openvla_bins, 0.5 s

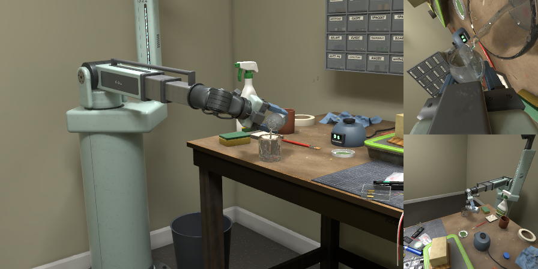R 243 -43 1549, 87 26 43, -42 85 33, 57. Camera 421, -4 -97 -23

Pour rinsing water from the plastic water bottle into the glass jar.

127 126 127 136 128 125 143
